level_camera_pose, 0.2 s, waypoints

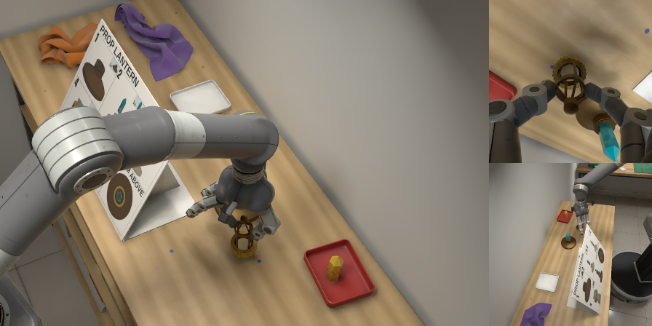R 52 1296 911, 0 100 0, -86 0 51, 32, tips 0 -29 176, 30 110 168, 0 27 178, -30 112 168. Camera 1414, 3 77 64, 100 -4 0
R513824478500600500414500551032t500500500i500500500m500500500r500500500

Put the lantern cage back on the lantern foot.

R513811479500600500414500551018t500514496i500492505m500480494r500494504
